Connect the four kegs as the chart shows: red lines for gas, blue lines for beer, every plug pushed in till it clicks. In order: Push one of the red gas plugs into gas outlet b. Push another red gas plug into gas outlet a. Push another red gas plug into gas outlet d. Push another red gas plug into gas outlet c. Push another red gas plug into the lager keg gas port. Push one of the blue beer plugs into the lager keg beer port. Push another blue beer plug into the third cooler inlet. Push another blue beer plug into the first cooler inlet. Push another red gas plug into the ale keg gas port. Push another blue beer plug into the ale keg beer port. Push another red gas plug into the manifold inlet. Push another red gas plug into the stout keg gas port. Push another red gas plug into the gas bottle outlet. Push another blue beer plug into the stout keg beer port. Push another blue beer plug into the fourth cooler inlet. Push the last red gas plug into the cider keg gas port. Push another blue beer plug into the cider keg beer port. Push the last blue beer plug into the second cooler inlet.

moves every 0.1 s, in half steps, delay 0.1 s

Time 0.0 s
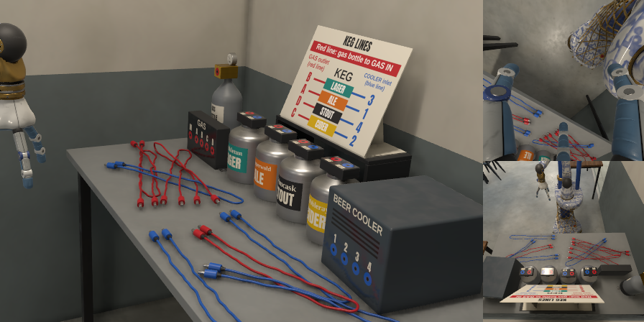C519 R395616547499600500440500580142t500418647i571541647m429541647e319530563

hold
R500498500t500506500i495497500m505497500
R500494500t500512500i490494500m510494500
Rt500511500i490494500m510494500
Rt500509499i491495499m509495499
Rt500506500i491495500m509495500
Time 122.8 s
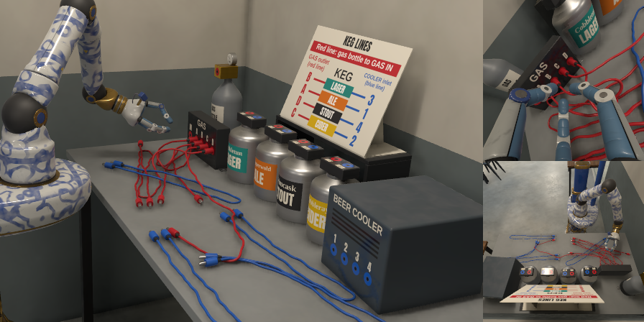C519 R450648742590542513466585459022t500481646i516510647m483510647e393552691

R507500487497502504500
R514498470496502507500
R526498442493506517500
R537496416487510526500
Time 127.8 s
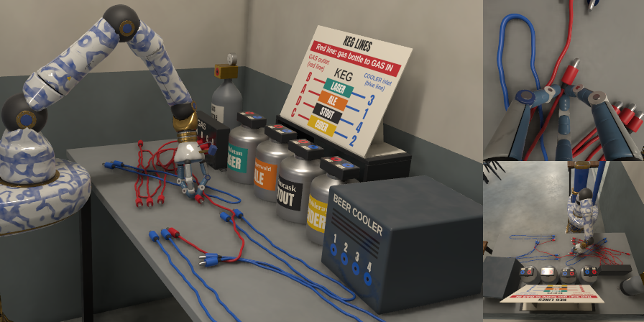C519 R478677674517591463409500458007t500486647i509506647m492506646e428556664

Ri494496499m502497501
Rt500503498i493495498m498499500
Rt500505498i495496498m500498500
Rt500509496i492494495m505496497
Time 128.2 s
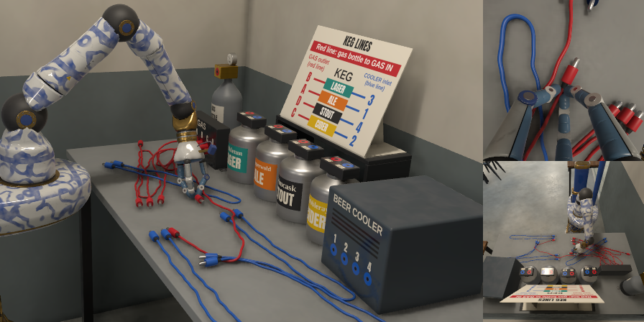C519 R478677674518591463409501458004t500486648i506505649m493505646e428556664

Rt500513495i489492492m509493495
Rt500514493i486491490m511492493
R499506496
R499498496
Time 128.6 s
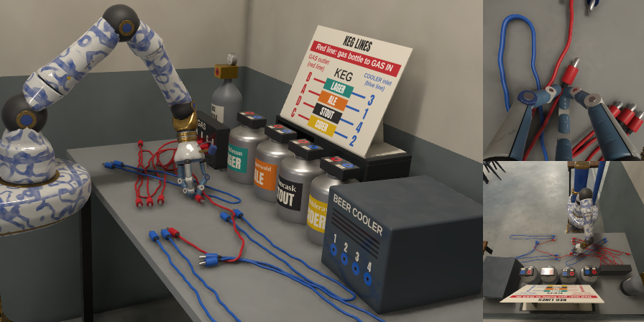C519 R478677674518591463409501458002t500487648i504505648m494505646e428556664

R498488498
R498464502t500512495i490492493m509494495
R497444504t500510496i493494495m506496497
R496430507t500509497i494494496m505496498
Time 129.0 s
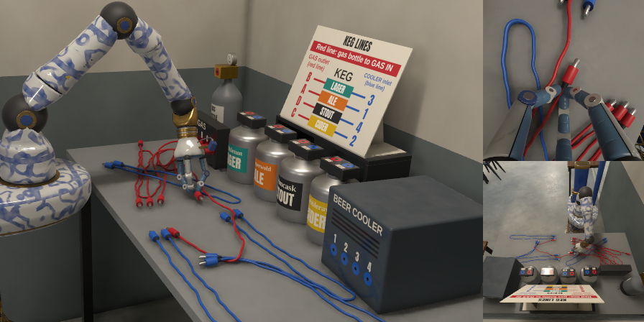C519 R478674674517591463409500458002t500487648i504505648m494505646e426554662

R496428511t500509496m505496497
R494444511t500510496i492493495m507495496
R496464507t500511495i491492494m508494495
R497484504t500510496i492493495m507494496
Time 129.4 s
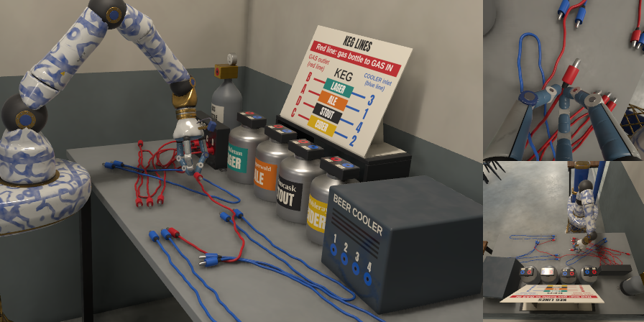C519 R477659676517591463409500458003t500487648i504505648m493506647e420548659

Rt500508496i494494496m505495497
hold
Rt500509496
hold
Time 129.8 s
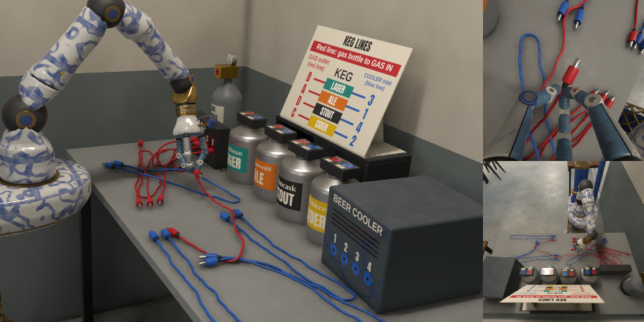C519 R476658677517591463409500458003t500487648i504505648m493506647e419547659

R502492500
R504478503
R514456513503510496500
R527436530506526489500
R540426547513546478500
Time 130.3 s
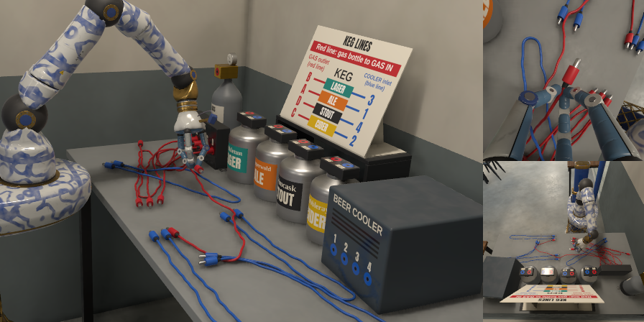C519 R478653678517591463408501460003t500487648i504505648m493506647e418546658

R548426557521562466500i493493495m506495496
R548432557531566457500t500510495m507494495
R542438553540562451500t500511495i491492494m508493495
R537442548549558451500t500512494i490492493m509492493
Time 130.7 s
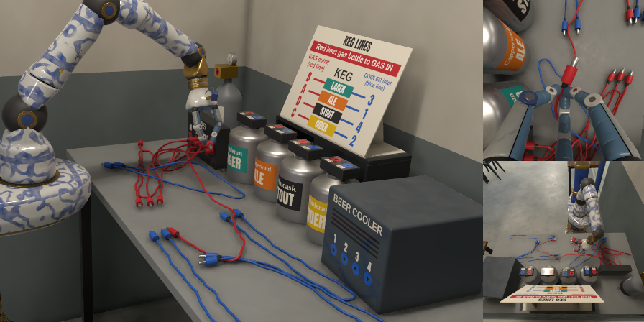C519 R487638689524592469403526501003t500488648i504505647m493507647e415545661

R532446545555552452500t500513494i489491492m510491493
R530448543560548455500i488491491m511490492
R529448540564542458500
R529448540567538460500
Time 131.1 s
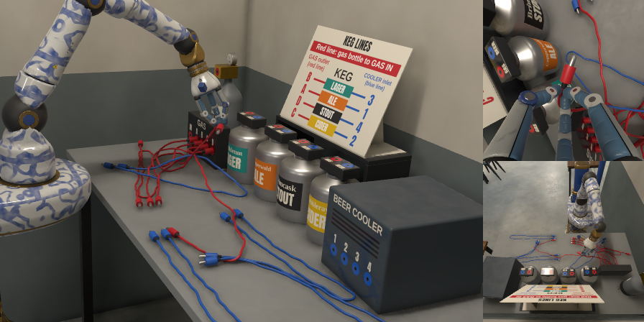C519 R495627699547588490426545550003t500488648i504505647m494508647e406540659

R529448540571532463500
R527452538568524469500i488491492
R524458533556516477500
R521464529547510481500
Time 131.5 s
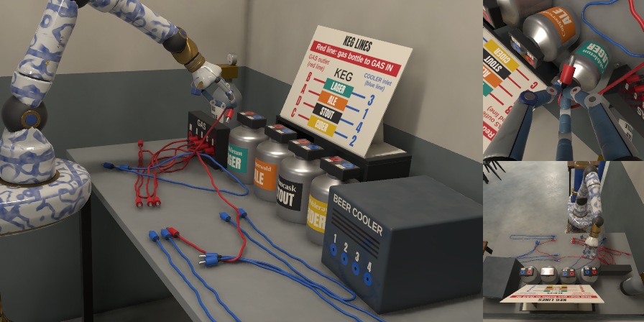C519 R502616709569571515453528584003t500488648i504505647m494508647e398536657

R523468527542506484500
R519476526531502486500
R517478526519498487500
R515466527515494485500
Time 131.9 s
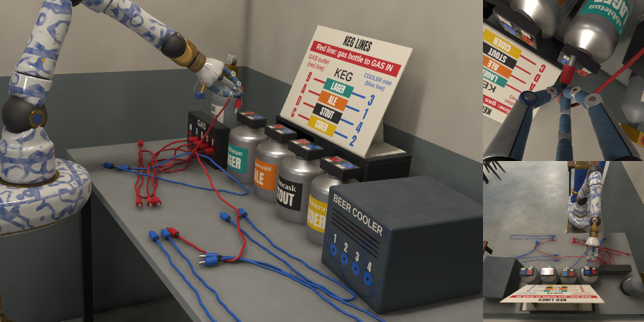C519 R507610715577556530459507591003t500488648i504505647m494508647e393537665

R520464520515494485500
R522466521513494484500e490524549
R524482523513496486500e501526543
R523510525511496486500e509538555
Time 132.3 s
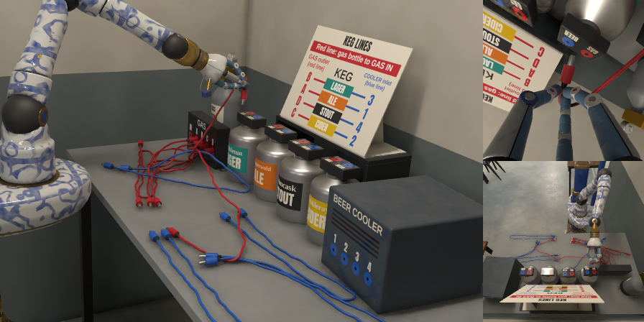C519 R510603721580545539455502589003t500488648i504505647m494508647e387542679

R522534523508496489500e514548564
R514538513e510540551
R504528503e504524529
R500514498e502512513
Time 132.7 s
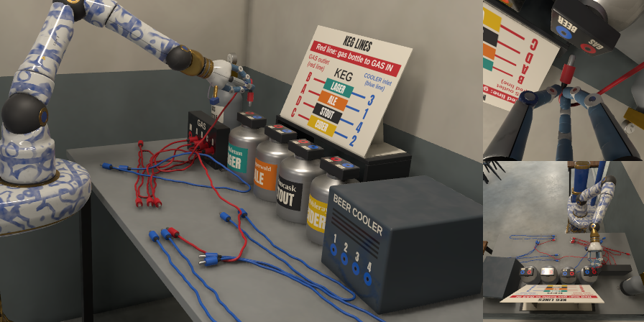C519 R514606726582537544452500588003t500488648i504505647m494508647e389549690

Re501504504
hold
hold
hold
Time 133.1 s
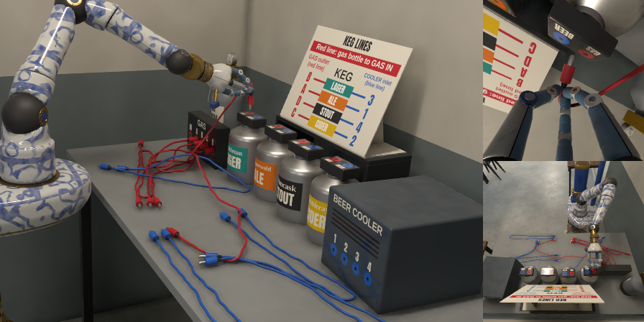C519 R514609725582537544453500588003t500488648i504505647m494508647e389551691

R500502500506496499500
R500504502513492498500
R502504502520486500500
R502504502527480499500
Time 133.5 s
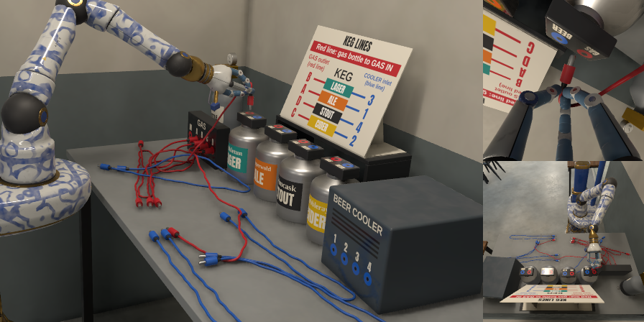C519 R514609726581535548450497587003t500488648i504505647m494508647e390551692

R502504498527478499500
R502506498524480501500e549504481
R502506500518486502500
R500504498510492500500e526498483
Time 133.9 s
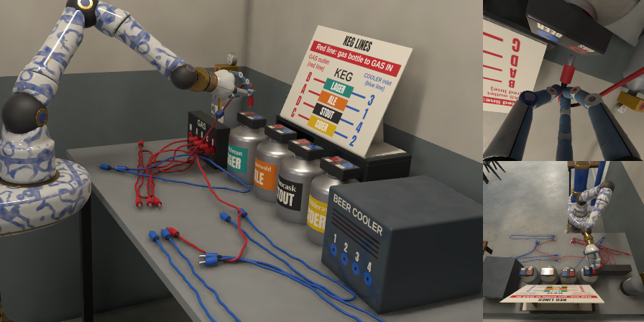C519 R514611727573525564439482577003t500488648i505504647m494507647e399552689

hold
R500500500502498500500
R500500500
hold
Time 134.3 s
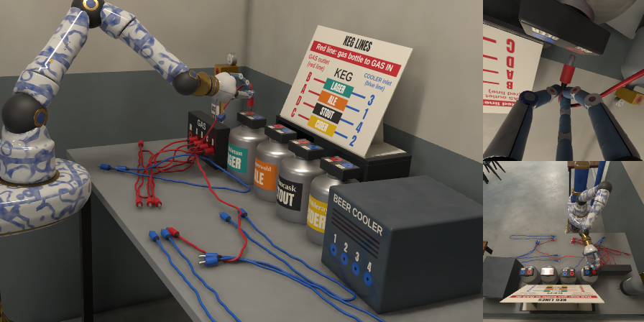C519 R514611727571522567436478574003t500488648i505504647m494507647e402552687

hold
hold
R502502502498500502500
R502504502497500504500
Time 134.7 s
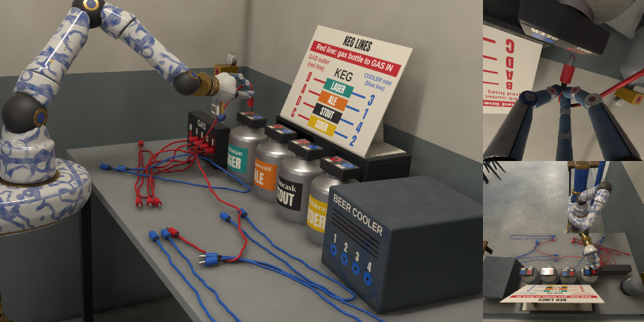C519 R514611727570522568436478574003t500488648i505504647m494507647e402552687

R502508502
R500512500500500502500
R500512500
R500510500
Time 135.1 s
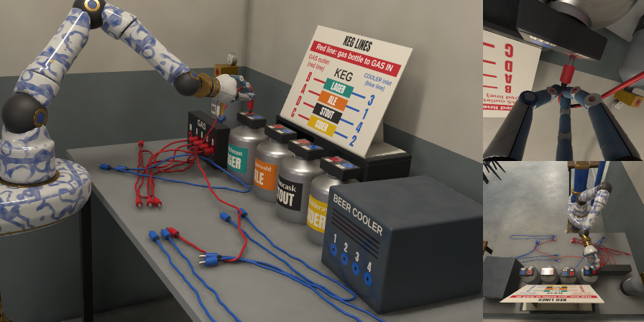C519 R514613727570524567436478574003t500488648i505504647m494507647e403553687

hold
hold
hold
R500504500
R500508500
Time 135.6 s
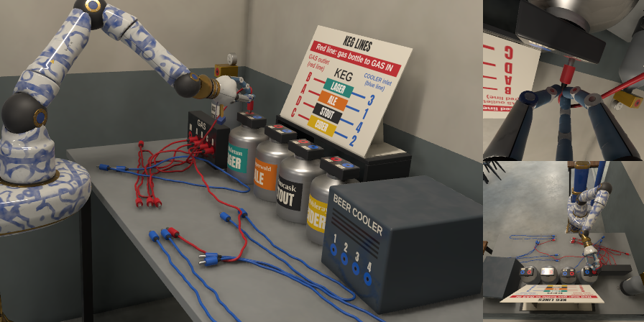C519 R514614727570524567436478574003t500488648i505504647m494507647e403553688

R502510500
R502512498t500510496i492493495m507492496
R500512498
R500510500t500510495
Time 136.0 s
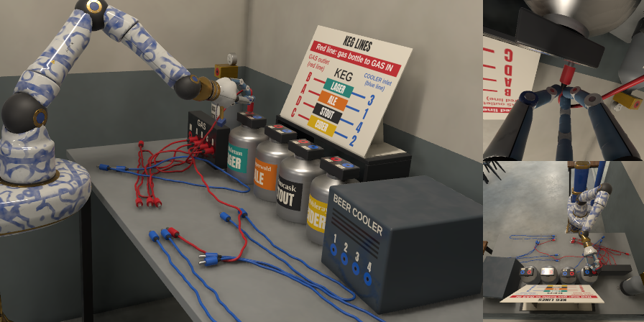C519 R514616727570524568436478574003t500488648i505505647m494508647e404554688

R500512500m507492495
R502514500
R500516500
R500516500
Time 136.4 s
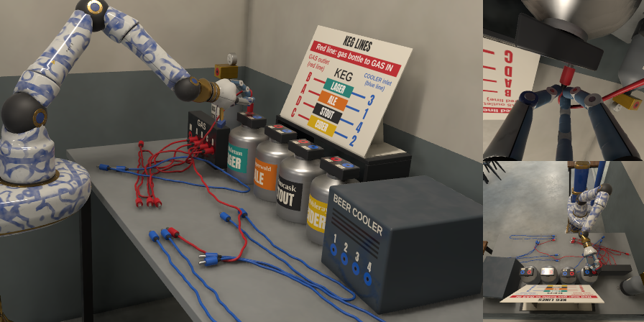C519 R514616727570523568436478574003t500489648i504505647m493508647e404554689

R502518500i492493495
R502518500
R502518500
R502520500
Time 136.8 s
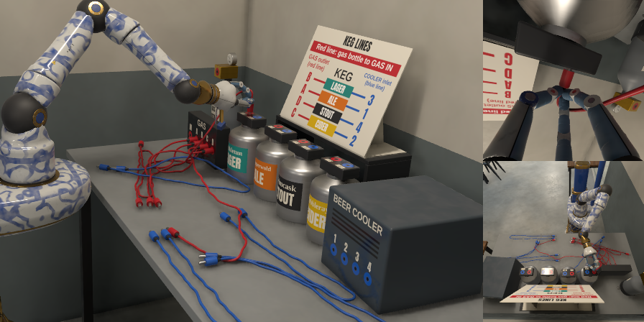C519 R514618727570523568436478574003t500491647i501506647m490507649e405555689

R502520502t500507497
R502520502
R502524502
R502526502
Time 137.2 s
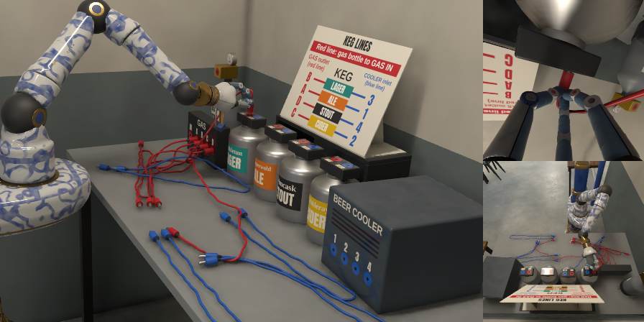C519 R514619726570522568436478574002t500492646i501506647m489508649e405556690

hold
hold
R502512502
R502504502e495500503
R502498502
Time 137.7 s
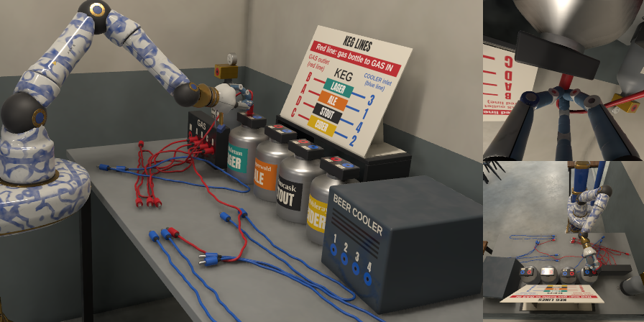C519 R514620726570522568436478574002t500493646i501507647m489508649e406556690

R504492503
R504492503
Ri493492494m511492493
Rt500508497i491491494m512491493
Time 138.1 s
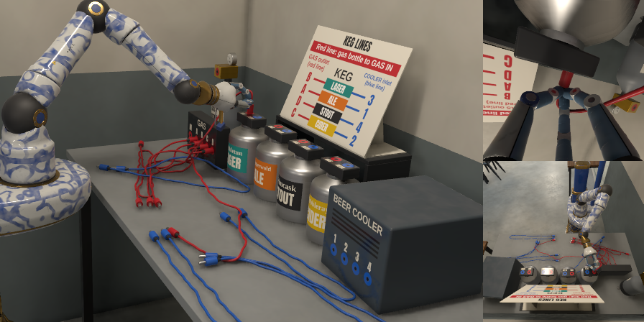C519 R514619727570524567436478574001t500492647i503505647m491507648e404556690

Rt500508496i490491493m513491492
Rt500509496i490491492
Rt500504497i495494494m508494494
Rt500495499i505500498m498499497
Rt500490500i512504500m492503499
Rt500489501i512505501m491503500
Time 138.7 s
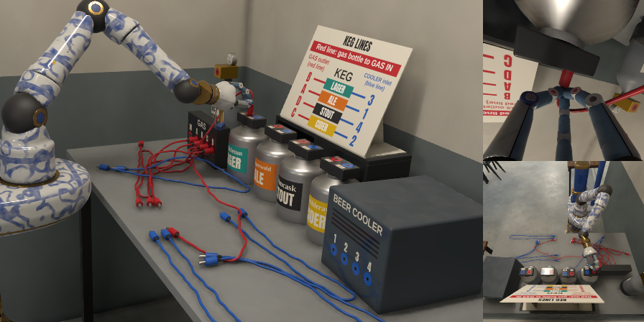C519 R514618727570524567436478574001t500491646i505505646m492507647e404555689

Rt500491501i509504501m490503501
Rt500497500i506502500m491503501
Rm492502502
R498498498t500501500i501500500m492502502
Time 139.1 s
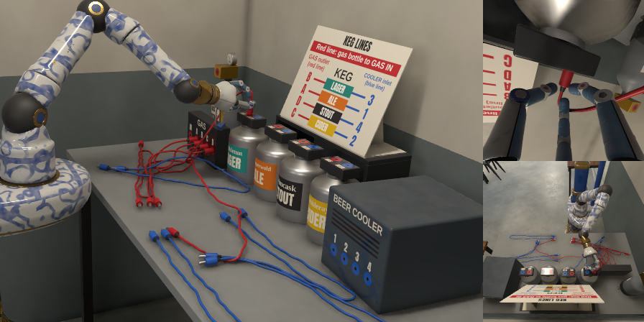C519 R514618727570524567436478574020t500480647i515509647m487509645e405555689

R492492490m492501502
R482484480m492501502
R460472463
R443456448m493501503e455444452
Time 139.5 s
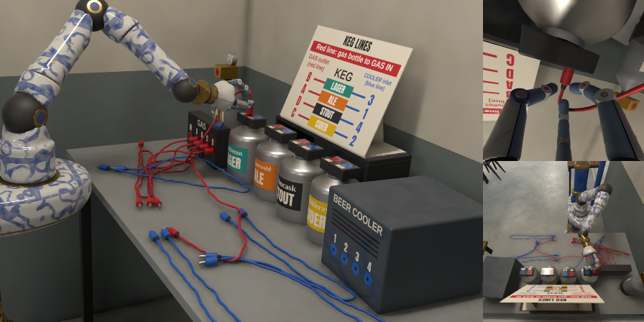C519 R513617725570524567436478574022t500481647i517509647m484510645e403553688

R427446438m498500501e440434433
R420446441m504499500e430430412
R407456447m505499499e428432394
R399474453m504499499e433440378
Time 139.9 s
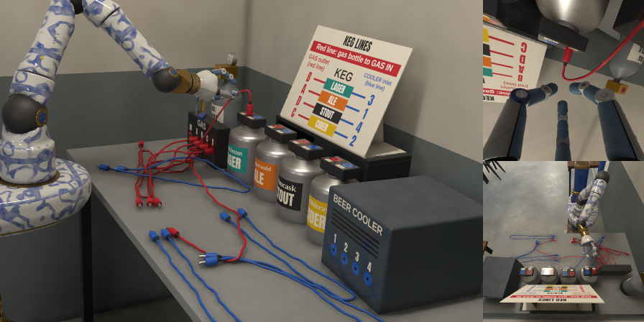C519 R499607713570524567437478574025t500481647i517509647m479510647e391540674

R407496463
R422510470
R447514479
R468512487498498502500
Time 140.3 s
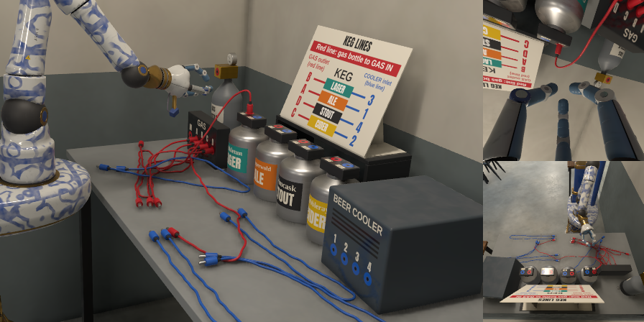C519 R481604705570523567437478574023t500481647i517509647m483509647e381531650

R484508497
hold
hold
hold
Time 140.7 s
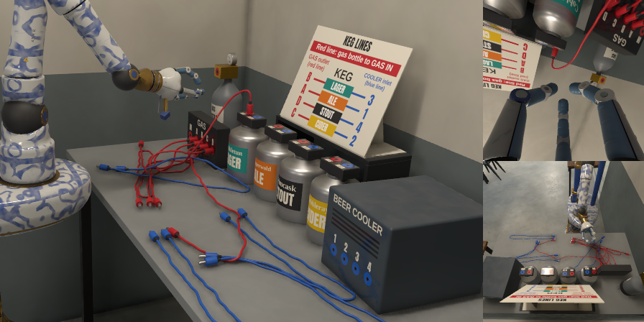C519 R475606703570524567436478574023t500481647i517509647m483509647e380530644

hold
B500496500
B501488500
R501500496 B501478500
B501469500
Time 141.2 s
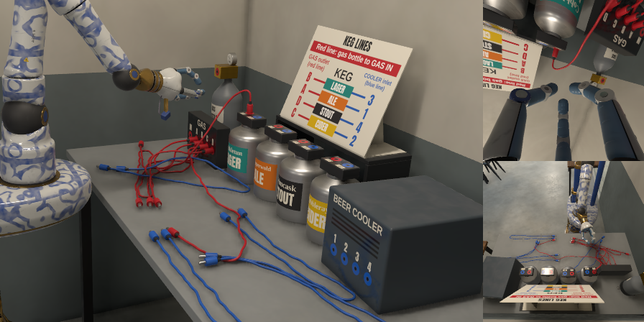C519 R476606702570525567436478574023t500481647i517509647m483509647e381530642

B501462500
B501455500
B501449500
B501444500
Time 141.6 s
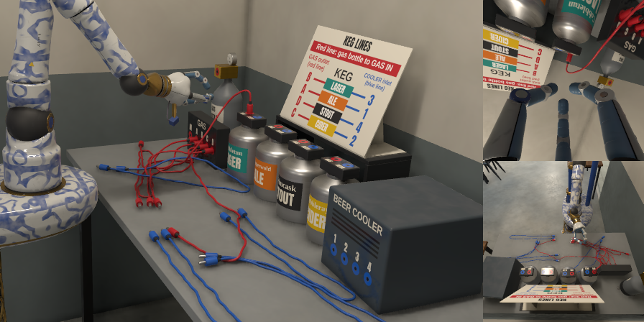C519 R484606688570525567436478574023t500481647i517509647m483509647e389530629

B501441500
B502439500
B502439500
B501441500
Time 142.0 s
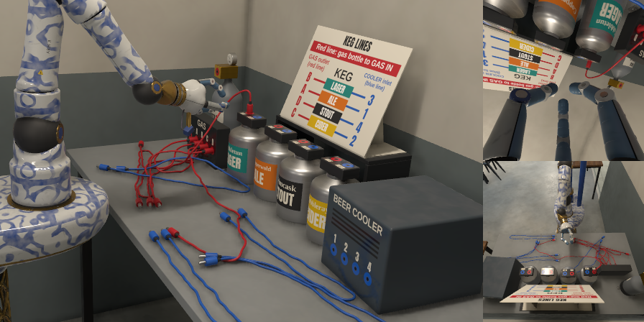C519 R496606667570524567436478574023t500481647i517509647m483509647e401530607

B501443501
B501448501
B501453500
B501460500
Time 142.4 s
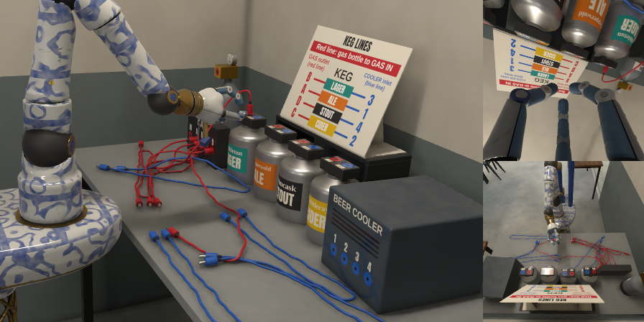C519 R507606648570524568436478574023t500481647i517509647m483509647e413530587

B501468500
B501477500
B500486500
hold
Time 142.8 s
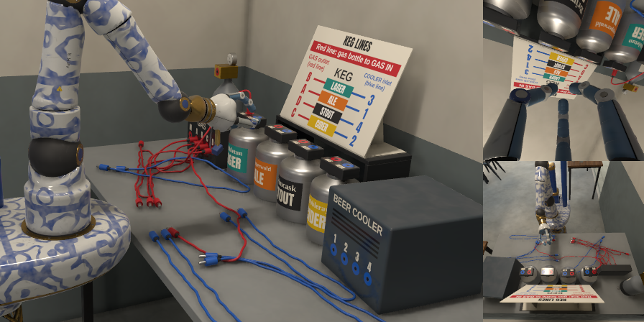C519 R515606634570524568436478574023t500481647i517509647m483509647e420530575

hold
hold
hold
hold
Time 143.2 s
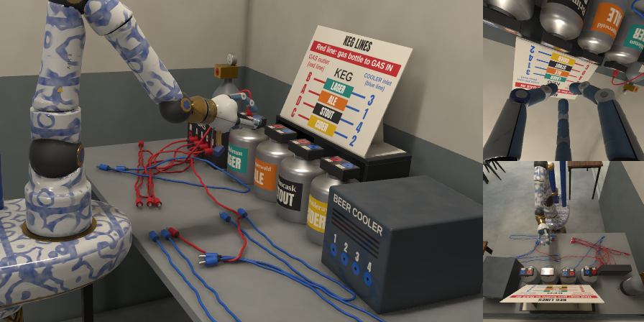C519 R515606633570525568436478574023t500481647i517509647m483509647e420530573

hold
R500506500491496494500
R502514502480492488500
R503524505462482478500
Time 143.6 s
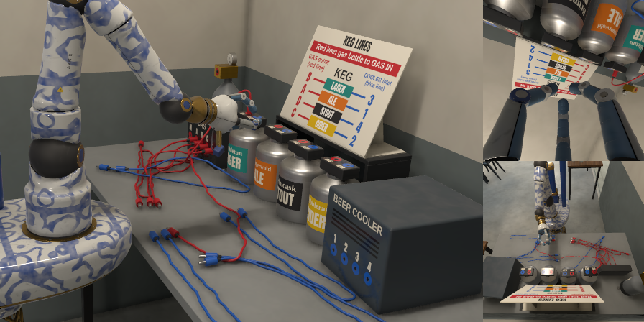C519 R515607633569525568435481574023t500481647i517509647m483509647e420530574

R503532507445472469500
R505534505435464460500
R505534505429458457500e505508544
R503532505429454455500e505510546
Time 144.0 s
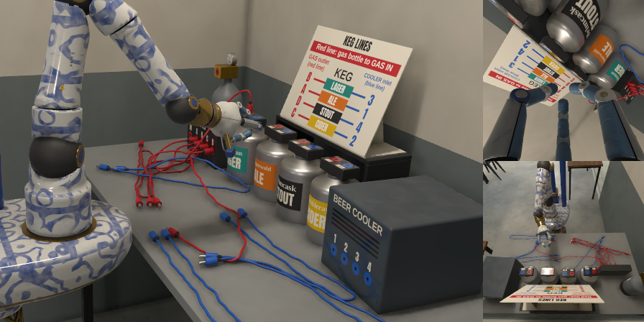C519 R516613634563535569423521560023t500481647i517509647m483509647e421531582

R503530507432450454500e505512546
R505528505436446454500e509514547
R505526505437444457500e511516549
R503526505439440457500e512518549
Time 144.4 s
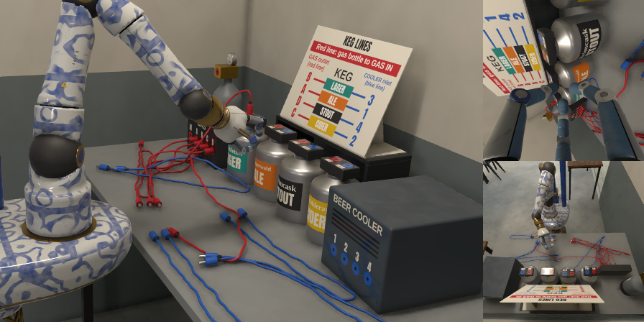C519 R516619635554549569423562516023t500481647i517509647m483509647e423534592

R503526505444436456500e515520548
R503526505448434457500e520524545
R505524505449432459500
R503524505453428460500
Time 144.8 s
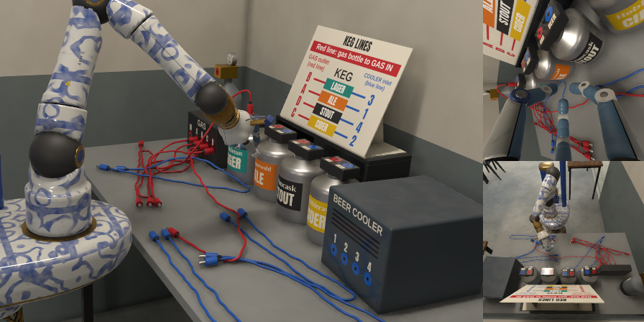C519 R517626636539565565460576449023t500481647i517509647m483509647e426538602

R505524505457424461500
R505526505461422461500e528526534
R503526507462420464500e528528532
R503526507466418465500e531526527
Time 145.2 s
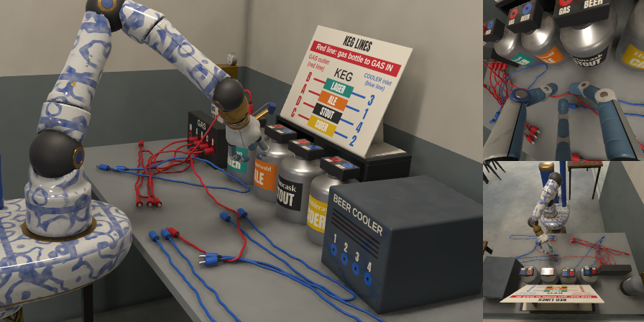C519 R517632637525576560518557420023t500481647i517509647m483509647e432543609

R505526505470416465500e533526521
R505528505474414468500e537528520
R505528507477412471500e537528518
R505530507479410471500e540528514
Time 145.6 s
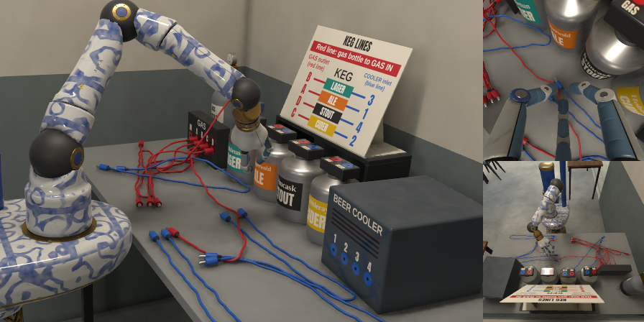C519 R518638638510585552574529439023t500481647i517509647m483509647e438549614

R505532505483410474500e538530512
R503536505488410477500e542534513
R503540507492412480500
R503542505495428485500
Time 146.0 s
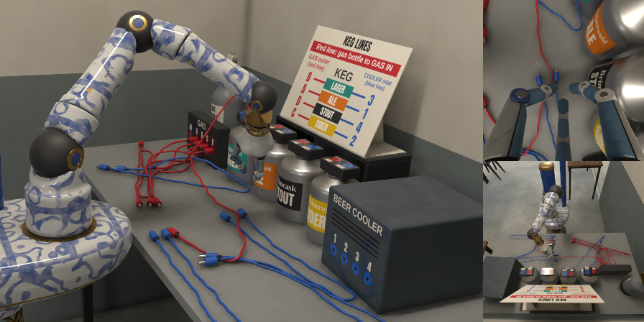C519 R518645639495590542600507497023t500481647i517509647m483509647e447555617

R502544502498448489500
R502538502499474496500
R500530500500492498500
R500516500
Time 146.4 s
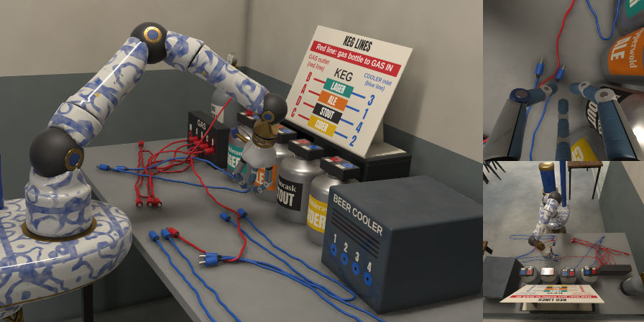C519 R518654639486592536593500536023t500481647i517509647m483509647e453561619

hold
hold
hold
R500512500
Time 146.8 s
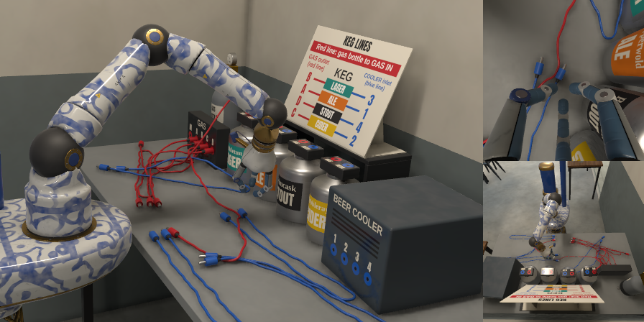C519 R518656639486592537593500536023t500481647i517509647m483509647e454562619

R500528500
R498548500502498500500e516528513
R498562500502496502500
R498564500
